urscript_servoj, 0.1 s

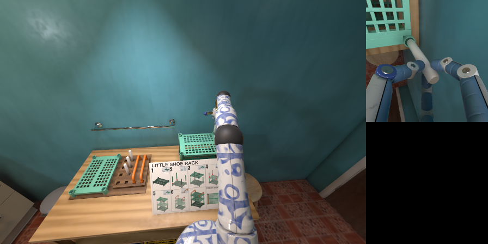R joints 6 48 -17 47 13 61 11, 747 -161 334, 41 -12 -90, 78 -45 42, 13, tips 0 -13 145, 13 8 145, -14 7 146. Torso joints 583. Base. Camera 29 144 826, 82 -7 -56, -8 -100 0
servoj([0.0995, 0.8358, -0.2959, 0.8139, 0.2300, 1.0679, 0.1851])
rq_move(232)
set_thumb([0.000, -0.013, 0.145])
set_index([0.013, 0.008, 0.145])
set_middle([-0.014, 0.007, 0.146])
set_torso([0.583])
set_base([0.000, 0.000, 0.0000])

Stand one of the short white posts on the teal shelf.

servoj([0.0955, 0.8356, -0.2939, 0.8509, 0.2300, 1.0314, 0.1814])
rq_move(237)
set_thumb([0.000, 0.007, 0.133])
set_index([-0.015, -0.005, 0.126])
set_middle([0.015, -0.007, 0.125])
